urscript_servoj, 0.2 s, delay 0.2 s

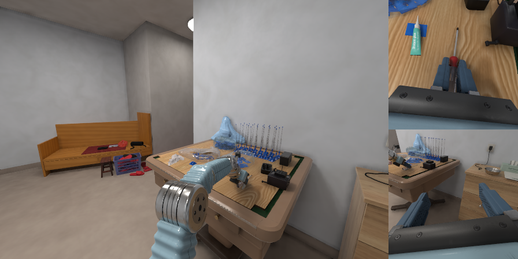R joints -18 -55 -11 134 20 27 116, 316 -256 170, 90 44 -7, 44 -86 26, 94. L joints -10 23 -27 75 11 32 154, 705 370 21, 77 -1 -64, -1 -100 0, 18. Torso joints 240. Camera 37 66 420, 69 70 -18, 71 -70 0
servoj([-0.3208, -0.9644, -0.2006, 2.3311, 0.3565, 0.4697, 2.0242]) # right
rq_move(0) # right
servoj([-0.1780, 0.4009, -0.4689, 1.3083, 0.1908, 0.5557, 2.6804]) # left
rq_move(206) # left
set_torso([0.240])

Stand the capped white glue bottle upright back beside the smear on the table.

servoj([-0.1471, 0.4028, -0.4577, 1.2816, 0.2097, 0.5787, 2.6523]) # left
rq_move(220) # left
